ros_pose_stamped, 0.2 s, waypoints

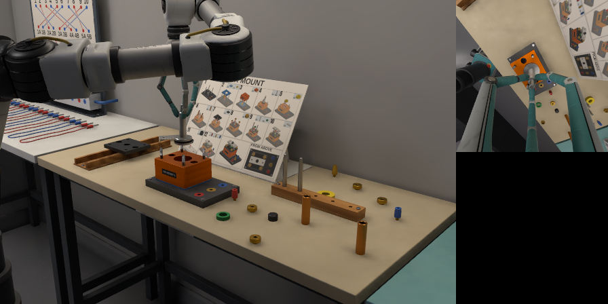R 428 -362 208, 1 0 -100, 6 -100 0, 14, tips 0 -13 198, 11 7 199, -12 7 199. Base. Camera -830 -868 532, 91 27 -31, 28 -96 -1
pose: {position: {x: 0.4285, y: -0.3623, z: 0.2080}, orientation: {x: 1.000, y: 0.028, z: 0.005, w: 0.002}}
gripper: {position: 0.0143}
thumb: {thumb_x: 0.0000, thumb_y: -0.0129, thumb_z: 0.1985}
index: {index_x: 0.0114, index_y: 0.0070, index_z: 0.1985}
middle: {middle_x: -0.0124, middle_y: 0.0072, middle_z: 0.1987}
base: {forward: 0.0000, left: 0.0000, turn_left: 0.000}

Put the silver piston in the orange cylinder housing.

pose: {position: {x: 0.4110, y: -0.3660, z: 0.1826}, orientation: {x: 1.000, y: 0.028, z: 0.001, w: 0.001}}
gripper: {position: 0.0000}
thumb: {thumb_x: 0.0000, thumb_y: 0.0016, thumb_z: 0.1932}
index: {index_x: -0.0066, index_y: -0.0037, index_z: 0.1909}
middle: {middle_x: 0.0066, middle_y: -0.0055, middle_z: 0.1898}
base: {forward: -0.0001, left: -0.0001, turn_left: 0.000}
